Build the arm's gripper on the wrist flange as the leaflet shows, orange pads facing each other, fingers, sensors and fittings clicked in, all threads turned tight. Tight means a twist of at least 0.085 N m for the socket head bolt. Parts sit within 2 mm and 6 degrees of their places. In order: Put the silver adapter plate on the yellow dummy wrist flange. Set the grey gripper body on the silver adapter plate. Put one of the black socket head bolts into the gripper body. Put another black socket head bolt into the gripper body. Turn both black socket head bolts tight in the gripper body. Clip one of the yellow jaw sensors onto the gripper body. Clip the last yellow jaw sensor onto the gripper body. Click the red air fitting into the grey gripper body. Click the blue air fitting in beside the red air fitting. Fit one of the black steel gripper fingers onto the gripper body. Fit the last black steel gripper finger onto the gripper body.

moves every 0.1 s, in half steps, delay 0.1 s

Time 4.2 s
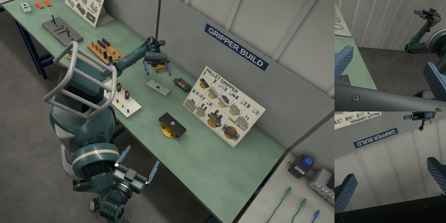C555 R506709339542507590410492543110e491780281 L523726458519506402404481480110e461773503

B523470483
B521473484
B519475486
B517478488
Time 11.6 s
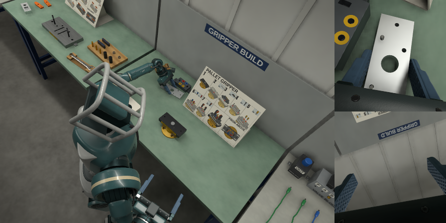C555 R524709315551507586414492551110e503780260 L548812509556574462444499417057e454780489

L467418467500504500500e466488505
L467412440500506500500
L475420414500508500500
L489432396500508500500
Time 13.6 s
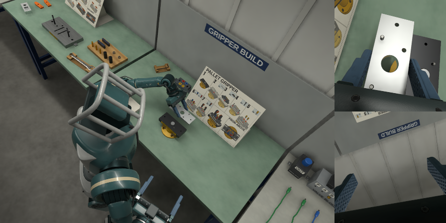C555 R524709314551507586414492551110e503781260 L558787445548576456431502428057e467782486

R499498508 L499500506499500498500
hold
hold
hold
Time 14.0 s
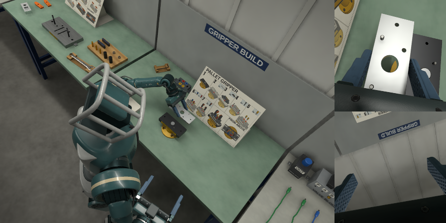C555 R524710315551507586414492551110e503781260 L558787446549575456431503428057e467782487

hold
L500500497e499486508
Le491460532
Le488436547
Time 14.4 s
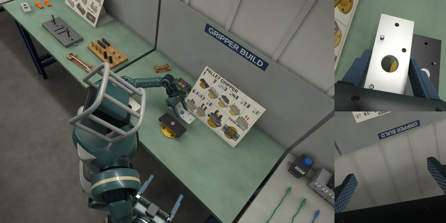C555 R524709315551507586414492551110e503780260 L558788446548575456431502428057e466778490

Le487432545
L499498498e490432540
Le491434534
L498500501500502500500e496436528
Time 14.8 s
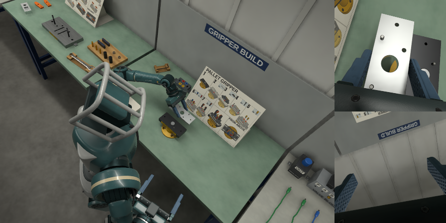C555 R524709315551507586414492551110e503780260 L558787445549575456431502428057e464764499

Le500440523
Le499448518
Le501454514
Le501458512
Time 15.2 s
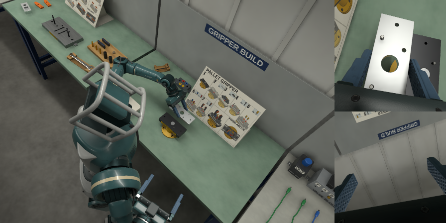C555 R524709315551507586414492551110e503780260 L558787446548575456430502428057e464752503

Le502462509
Le505464506
L497500500e502466506
Le501470504
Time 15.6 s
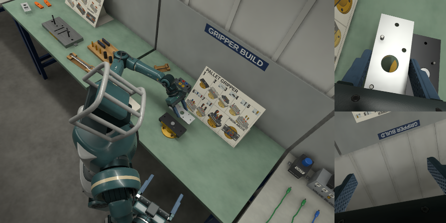C555 R524709315551507586414492551110e503780260 L558787446548575456431502428057e465744505

Le502474503
Le502474503
Le502474503
Le504476502
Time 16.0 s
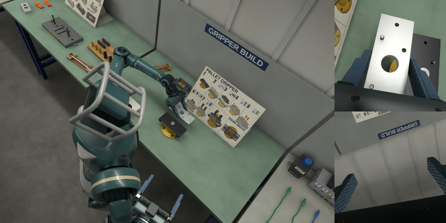C555 R524709315551507586414492551110e503780261 L558787446549575456431502428057e465738505

Le504476502
Le506478501
Le504478502
Le504478502
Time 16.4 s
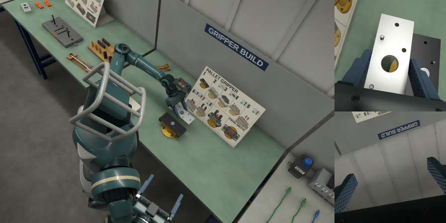C555 R524709315551507586414492551110e503780260 L558788446549575456431502428057e466733506

hold
hold
hold
hold
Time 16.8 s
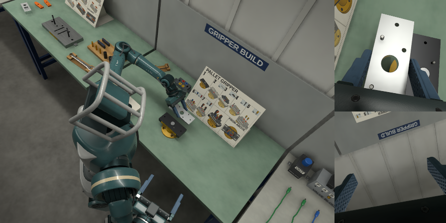C555 R524709315551507586414492551110e503781261 L558787446549575456431502428057e467732506

L491500492498500501500
L480502480497500502500
L467506467496500501500
L459510456496500501500
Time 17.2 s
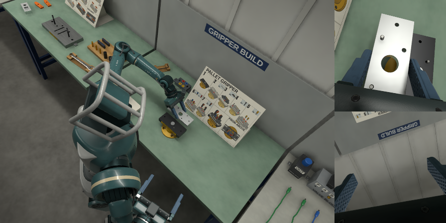C555 R524709315551507586414492551110e503780261 L554788441548575454431500428057e465732506

L456512455494500502500
L463514461494502502500
L476516475
L490514490
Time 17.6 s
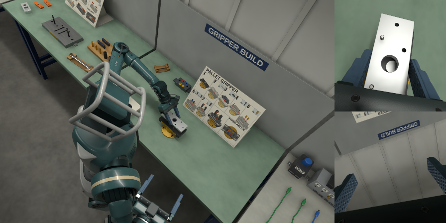C555 R524709315551507586414492551110e503780261 L546792433547574452430497428057e464734506

L498512497
L500512500
L497508500
L496502498
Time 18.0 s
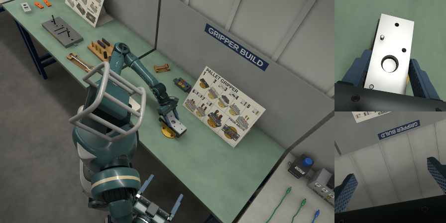C555 R524709315551507586414492551110e503780261 L546794433547574451430497429057e464734506

L495500496
L496500495
L496504495
L498506497
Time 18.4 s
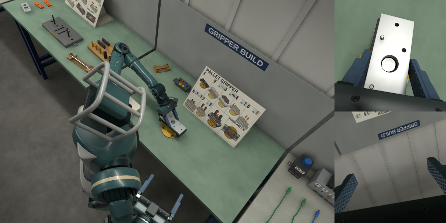C555 R524709315551507586414492551110e503781261 L546795433547574452431498428057e464734506

L499506498
L499504498
hold
hold
L499502498499500498527
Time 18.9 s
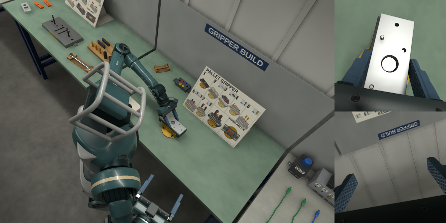C555 R524709315551507586414492551110e503781261 L546796433547574452430498428057e465735506

hold
hold
L501500502498500501500
hold
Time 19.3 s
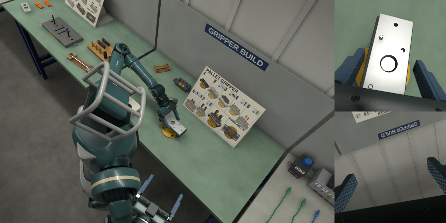C555 R524709315551507586414492551110e503781261 L546796433547574452430498428084e464735506

L500500500
L500498500
L500492500
L498480501
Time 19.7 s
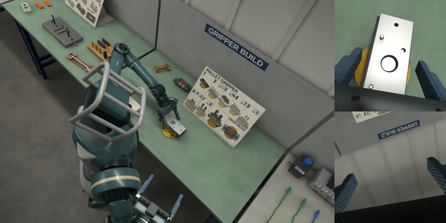C555 R524709315551507586414492551110e503781261 L546796433547574451430497428084e464735506

L490460510
L484446525503500500500
L487450562505500504500
L495462596506498505500
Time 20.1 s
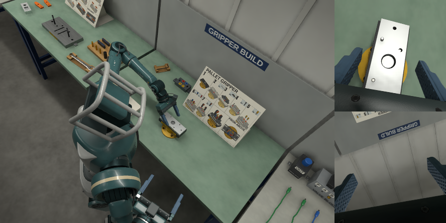C555 R524709315551507586414492551110e503781261 L543786437547575452430498428084e455732506

L508476614505500504500
L519490618504500505500
L528498617505500506500
L532504616506500505500
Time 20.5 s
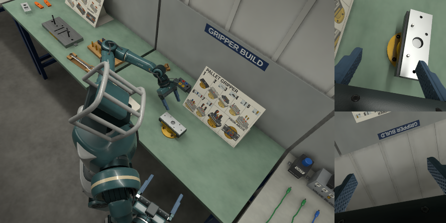C555 R524709315551507586414492551110e503781261 L545782462544578455431498428084e449732506

L534510615505500504500
L536514613505500504500
Re502500499 L538518614507500502500e547494502
L539522611508498504500
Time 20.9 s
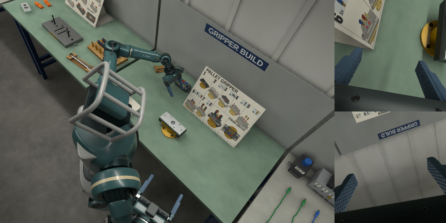C555 R524709315551507586414492551110e503781261 L553784487542580457430498428084e457731506

L540526613506498505500
L538538607506500505500
L536548598505500504500
L533556583505498504500
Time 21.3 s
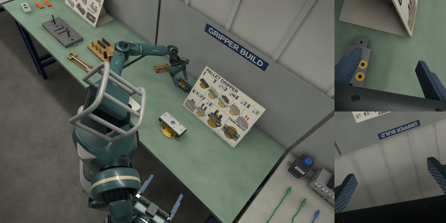C555 R524709315551507586414492551110e503780261 L561790511539583460430499428084e474733504

L521552554505498504500
L511540524
L503522508
L501506502503500500500
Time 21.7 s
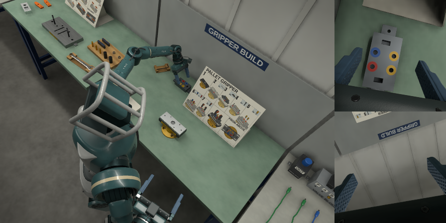C555 R524709315551507586414492551110e503780261 L565800521538584462431499428084e484737501

hold
hold
L500508500
L501514502
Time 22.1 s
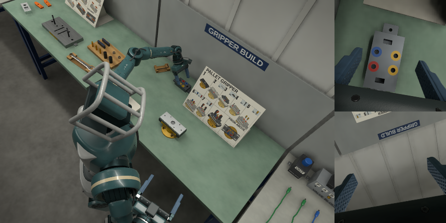C555 R524709315551507586414492551110e503780261 L565800521538585463431499428084e484737501

L503526500
L506534501
L506540501
L506538501
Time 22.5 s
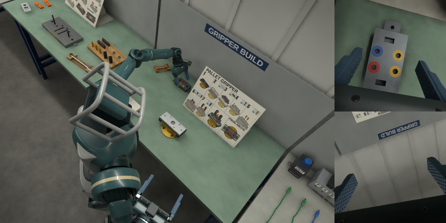C555 R524709315551507586414492551110e503780261 L566806521538585463431499428084e487741500

L506528501
L503518500
hold
hold
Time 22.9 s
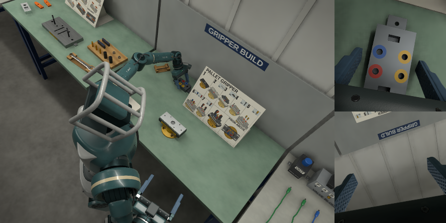C555 R524709315551507586414492551110e503780261 L567812521538585463431499428084e489743498

hold
L500500500499500498461
hold
hold
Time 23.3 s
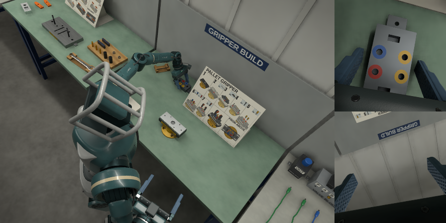C555 R524709315551507586414492551110e503781261 L567812521538584463431499428072e489743498

hold
hold
hold
L498494501
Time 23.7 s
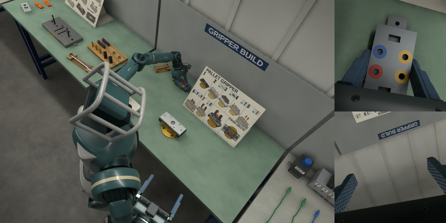C555 R524709315551507586414492551110e503781261 L567812521538584463431499428058e489743498

L498484501
L492464499507510500500
L477442492518526497500
L462430483526538495500e436444528
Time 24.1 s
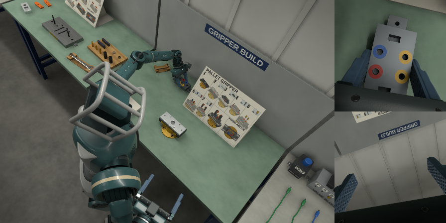C555 R525709315551507586414492551110e503780261 L565805521535587465424504435058e484738501

L458438471529544496500
L461450459528548497500
L464458452526550498500
L466462445524550499500
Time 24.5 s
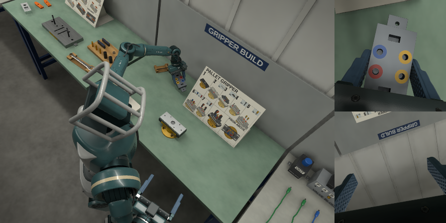C555 R524709315551507586414492551110e503781261 L556795513526593474407517468058e470731505

L468464441526552501500
L469468438524552502500
L470472437522552503500
L471474434521554504500
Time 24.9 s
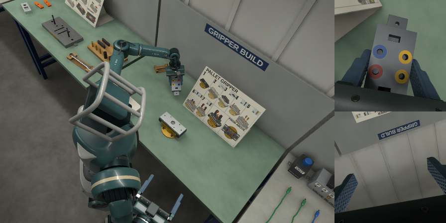C555 R524709315551507586414492551110e503781261 L548788499516597484402518510058e465729506

L472474433519554506500
L474478432519552508500
L474480432517552510500
L475482431516554511500
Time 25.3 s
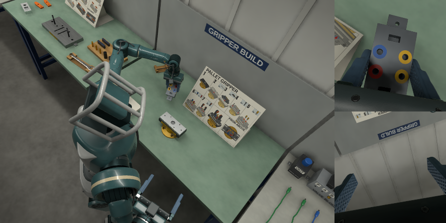C555 R524709315551507586414492551110e503780261 L542784485506600494414508551058e466727506

L477482430514554512500e535484493
L477484430514554515500e541478491
L477486430512554516500e549482488
L479488428509552516500e554482485
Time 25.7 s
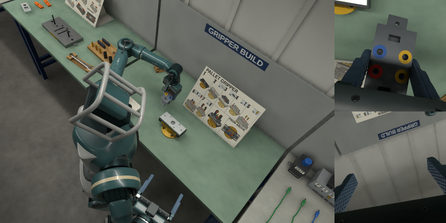C555 R524709315551507586414492551110e503781260 L537781469495600505443493582058e475724504

L481488429508552517500
L483490430507554520500
L483492430506554521500
L484494432504552522500
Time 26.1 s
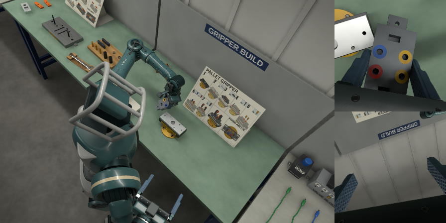C555 R524709315551507586414492551110e503780261 L533780454485598514482483597058e489720499

L487496432504550522500
L489498433502550523500e574486452
L491500434500550527500e571490449
L496502438500550527500e569498445
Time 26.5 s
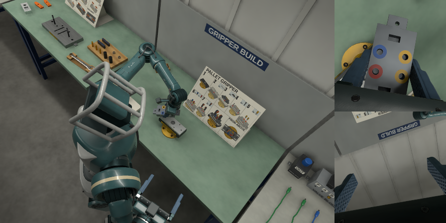C555 R524709315551507586414492551110e503780260 L531780439474594524524482595058e505718488

L500506440499550528500e567500439
L505512446496548528500e559490435
L510516457496544528500e550494440
L514516469497536522500e540508450
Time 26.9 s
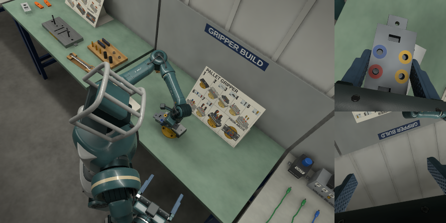C555 R524709315551507586414492551110e503780260 L532783427465588533560493580058e519718475

L513514480498524517500e526514468
L508508491497514510500e514512482
L503502498e504502495
hold
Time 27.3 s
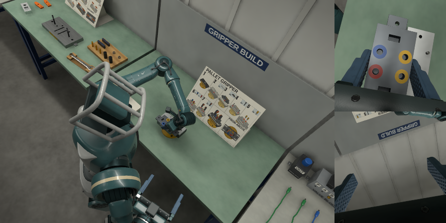C555 R524709315551507586414492551110e503781261 L534785425462585536570500572058e522720470

hold
L506496505
L515498514501500502500
L525500526
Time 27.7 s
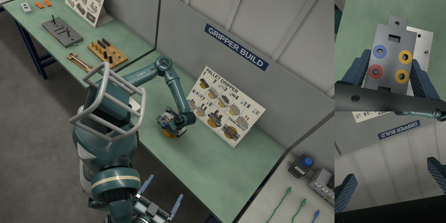C555 R524709315551507586414492551110e503781261 L535785426462585536570500572058e522720470

L532502536501500502500
L532506536
L527512530
L516512518
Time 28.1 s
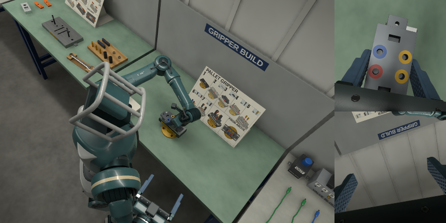C555 R524709315551507586414492551110e503780261 L542787434461585537570501572058e521721472

L506510505
L502508499500500500500
L500508497
L503504500
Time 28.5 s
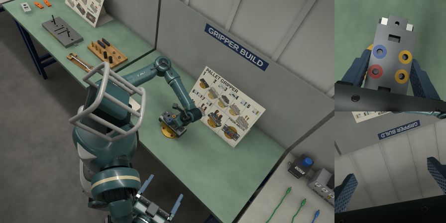C555 R524709315551507586414492551110e503780261 L543790434462585537570501572058e521723472

L502504503
L504504505
L504502505
L501500502
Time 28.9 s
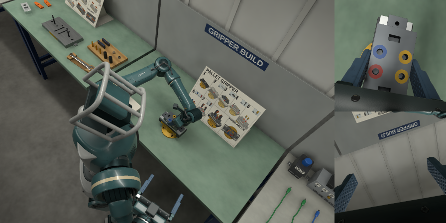C555 R524709315551507586414492551110e503781261 L543791435461585536570501572058e521723473

L500502500
L499502498
L499502498
hold
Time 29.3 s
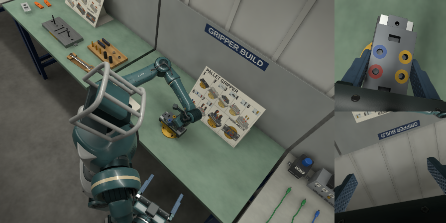C555 R524709315551507586414492551110e503780261 L543792435462585537570500572058e521724472

hold
hold
L497504500500500503514
hold
hold
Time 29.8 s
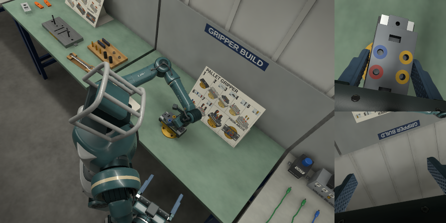C555 R524709315551507586414492551110e503781261 L543792435461585536570501572072e521724472

hold
L500494500
L500486500
L501472502502496496500
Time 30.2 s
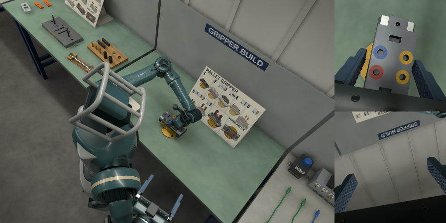C555 R524709315551507586414492551110e503781261 L543791435461584536570501572072e521724472

L502456503506490488500
L504450505509482478500e484460512
L506458511513472470500e480446510
L506470518513464465500e476444511
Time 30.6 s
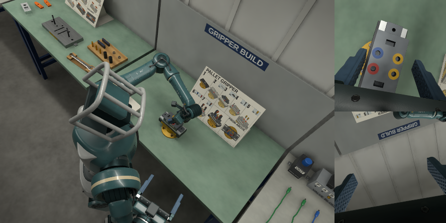C555 R524709315551507586414492551110e503781260 L544781436469587537558486580072e518715475

L507478520514462462500e473458518
L507484522511464462500e471474524
L506488525508464461500
L508490527505462461500
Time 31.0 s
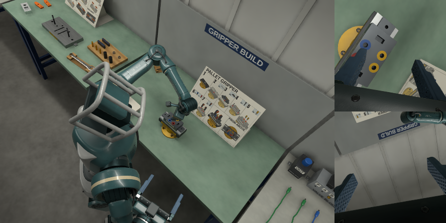C555 R524709315551507586414492551110e503781261 L545777441485591539526466590072e512708479

L509490528504462462500
L509492528502462463500
L508494527501462462500
L507494530500462460500
